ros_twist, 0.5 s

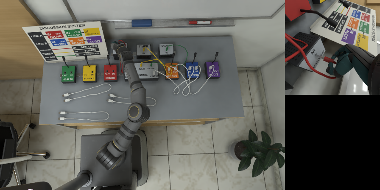R 718 -51 139, 68 -30 -67, 35 93 -6, 3, tips 14 27 90, 16 48 92, 5 38 53. Base. Camera 117 -149 1280, 23 -3 -97, -4 -100 2

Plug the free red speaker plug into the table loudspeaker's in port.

twist: {linear: {x: 0.006, y: 0.002, z: -0.005}, angular: {x: 0.00, y: 0.00, z: 0.00}}
gripper: {position: 0.000}
thumb: {thumb_x: 0.000, thumb_y: 0.000, thumb_z: 0.000}
index: {index_x: 0.000, index_y: 0.000, index_z: 0.000}
middle: {middle_x: 0.000, middle_y: 0.000, middle_z: 0.000}
cmd_vel: {linear: {x: 0.000, y: 0.000}, angular: {z: 0.000}}
